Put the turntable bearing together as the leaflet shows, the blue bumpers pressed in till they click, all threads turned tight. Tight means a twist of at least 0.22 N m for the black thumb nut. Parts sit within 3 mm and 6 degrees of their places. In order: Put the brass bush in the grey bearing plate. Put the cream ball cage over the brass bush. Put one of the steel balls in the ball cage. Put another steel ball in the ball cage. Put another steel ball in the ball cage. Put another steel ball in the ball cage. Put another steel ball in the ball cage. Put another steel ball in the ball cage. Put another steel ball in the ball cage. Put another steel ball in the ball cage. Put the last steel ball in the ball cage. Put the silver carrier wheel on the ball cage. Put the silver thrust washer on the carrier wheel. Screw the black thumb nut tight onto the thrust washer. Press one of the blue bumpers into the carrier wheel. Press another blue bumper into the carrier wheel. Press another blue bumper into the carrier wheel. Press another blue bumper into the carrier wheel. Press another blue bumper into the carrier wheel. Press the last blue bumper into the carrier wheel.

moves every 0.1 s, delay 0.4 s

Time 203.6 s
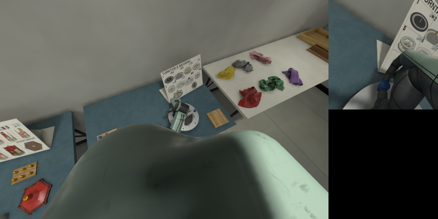C562 R516711363500600503484497599007t523538628i525572630m508554576r486552567e494664253

R500506500t501512495i502487493
R500505500t501508497i501491495r500500499
R500508500t501509497i502489495
R500510500t501511496i502488494
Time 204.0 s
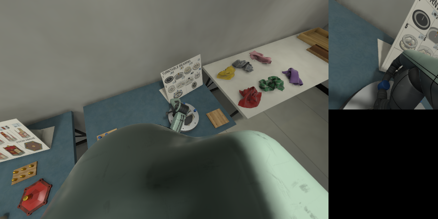C562 R516714363500600503484497599007t523538628i525572630m508554576r486552567e494664253

R500510499t502513496i503487494
R499510499t502514495i503485493r500500501
Rt501515494
hold
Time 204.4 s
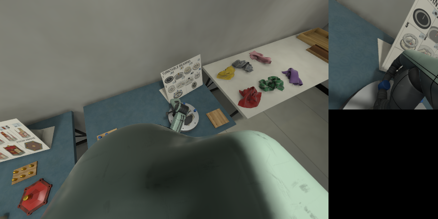C562 R516715364500600504484496599007t523537628i524572630m508554576r486552567e494664253

hold
hold
R499508498t500509497i501491496
R499506498t500502500i500498500
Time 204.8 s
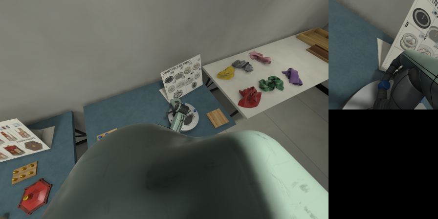C562 R516715364500600504484496599007t523537627i525572630m508554576r486552567e494664254

R499505499t500499500i500501500
R499504499499500500500
R499502499t500498500i500501500
R499499500
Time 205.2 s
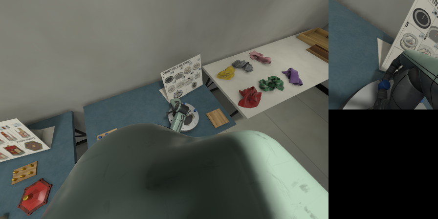C562 R516715364500600504484496599007t523537627i525573630m508554576r486552568e494664253

R500490500t501495501i500504501
R498481499t501495501
R487480495500499500500m500500501
R474485489500497500500t499500500i499503500m500499506r500498505
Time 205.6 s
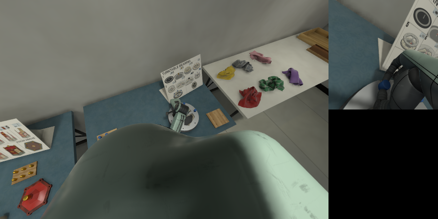C562 R516715363500600503484497599009t523536627i525574629m508554576r486552568e494664253

R463493485500496500500t499502500m500499507r500499506
R456500482499495500500i499502500m500500507r501499506
R453502481499494500500i499501500m500500507r501499506
R453503481500494500500m500499506r500499505
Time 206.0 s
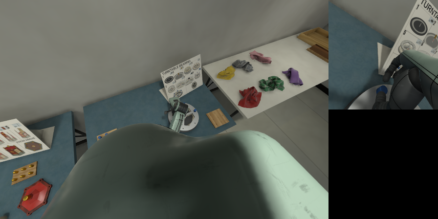C562 R512707362500600503483497599016t523531628i525578630m508554576r486552568e494664252

R453503481500495501500m500499505r500498505
R453502481499495501500
R453502481499494501500
R454503481500494501500
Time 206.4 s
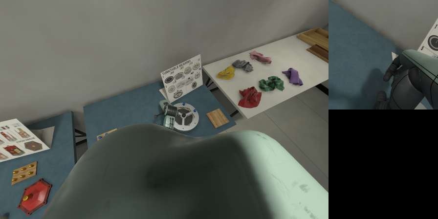C562 R492707353501600502475498597015t523533628i523580630m508553586r487550576e491664242

R454503481500495501500
R453503480500495501500
R453502481500495501500
R453502481499494501500
